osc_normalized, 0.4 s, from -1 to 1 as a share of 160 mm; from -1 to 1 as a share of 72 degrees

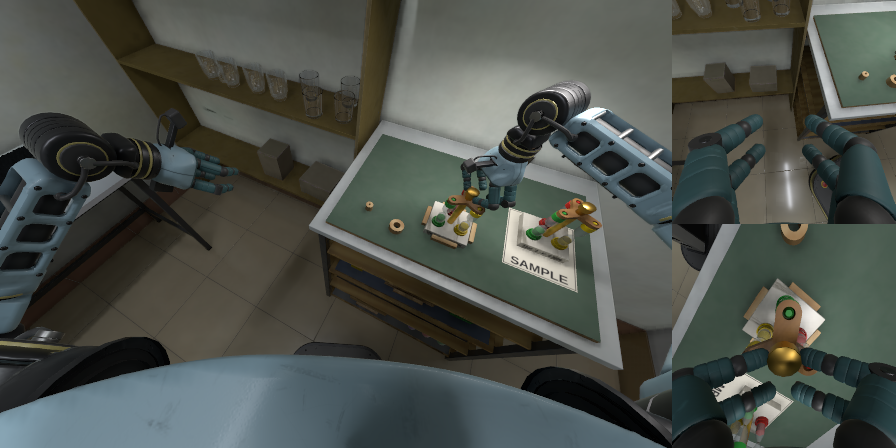R 489 -309 133, 1 2 -100, 97 24 1, 23, tips 19 -19 109, 19 20 109, -19 14 108, -19 -16 108. L 461 277 203, 58 -34 -75, -50 -86 0, 43, tips 19 29 131, 19 -30 131, -19 -29 131, -19 29 131. Base. Camera 123 4 553, 54 3 -84, 6 -100 0

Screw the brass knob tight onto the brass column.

[-0.093, 0.028, 0.000, 0.005, 0.015, -0.682, 0.90, 0.000, 0.055, -0.040, 0.000, -0.074, -0.070, 0.000, -0.061, -0.032, 0.000, 0.063, -0.035, 0.000, -0.002, 0.000, 0.000, 0.000, 0.000, 0.24, 0.000, 0.000, 0.000, 0.000, 0.000, 0.000, 0.000, 0.000, 0.000, 0.000, 0.000, 0.000, 0.000, 0.000, 0.000]
